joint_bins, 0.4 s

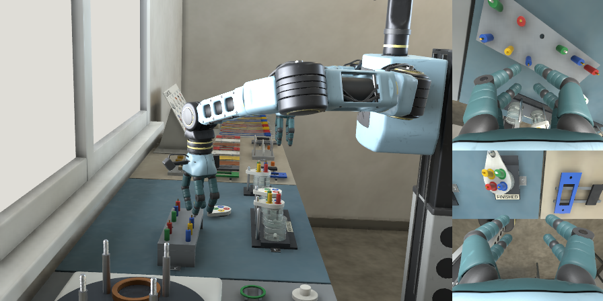R joints 110 100 -110 135 -93 91 -60, 320 -356 971, 0 0 -100, 9 -100 0, 55, tips 18 -35 131, 19 35 131, -19 36 131, -19 -35 131. L joints 97 42 -112 90 -84 73 -9, 514 207 908, -1 0 -100, 56 -83 0, 19, tips 19 18 131, 19 -18 131, -19 -18 131, -19 18 131. Torso joints 714. Base. Camera 325 1374 1313, 11 -97 -22, -99 -12 3

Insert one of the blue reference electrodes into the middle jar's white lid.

128 128 128 128 128 128 128 125 128 128 128 128 128 128 128 128 128 128 128 128 128 128 128 127 128 128 128 44 128 128 128 128 128 128 128 128 128 128 128 128 128 128 128 128
